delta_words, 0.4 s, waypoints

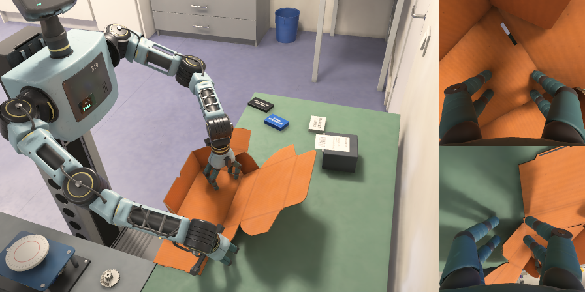R -63 943 639, 14 89 43, -83 -13 54, 41, tips 19 -28 131, 19 29 131, -19 28 131, -19 -28 131. L -52 954 928, 0 100 0, 83 0 55, 63, tips 18 39 131, 19 -40 131, -19 -40 131, -19 40 131. Base. Camera 1770, -4 65 75, 100 7 0

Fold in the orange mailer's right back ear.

R left 37 up 34 away 53 tipnear 1 ccw 7 tipright 3 close 1t500500500i500500500m500501500r500499501 L left 1 down 11 away 1 tipaway 0 open 7t501502501i500494501m500500501r500501500 B500500500
